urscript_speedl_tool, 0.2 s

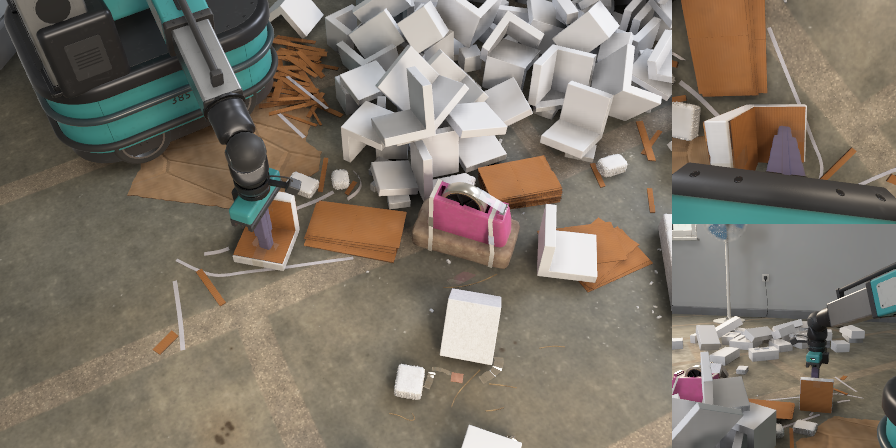R -225 1221 950, 0 100 0, -41 0 -91, 0. Camera 1257, -5 78 63, 100 6 0

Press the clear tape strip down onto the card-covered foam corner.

speedl(in_tool([-0.025, -0.002, -0.030, 0.00, 0.00, 0.00]), a=5)
rq_move(254)
